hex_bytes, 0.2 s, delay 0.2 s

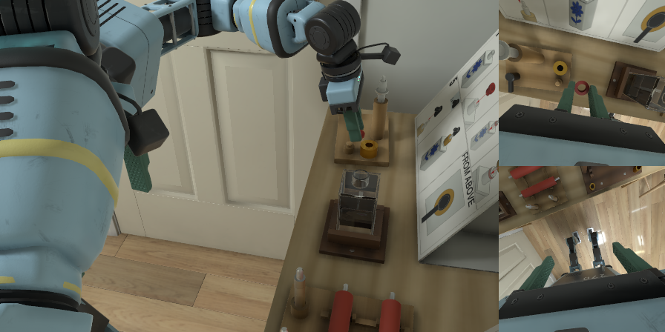R -157 352 357, 0 100 0, -37 0 -93, 110. L 163 592 811, 24 97 -6, -26 0 -97, 26. Base. Camera 704, -4 64 77, 100 6 0

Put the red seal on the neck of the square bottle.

8008008008008008000008719F6725800800800CC5800800800
